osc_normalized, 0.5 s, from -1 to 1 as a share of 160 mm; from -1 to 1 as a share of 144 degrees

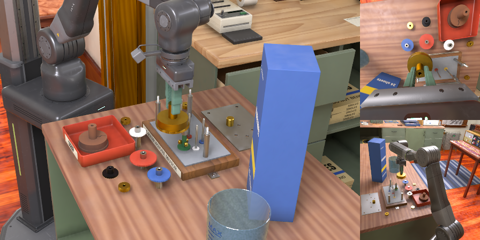R 654 -156 190, 0 0 -100, -89 45 0, 22. Base. Camera 1363 -1047 850, -52 68 -52, 78 63 3

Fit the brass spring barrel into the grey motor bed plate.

[-0.327, 0.550, 0.002, 0.000, 0.000, 0.000, 1.00, 0.000, 0.000, 0.000]
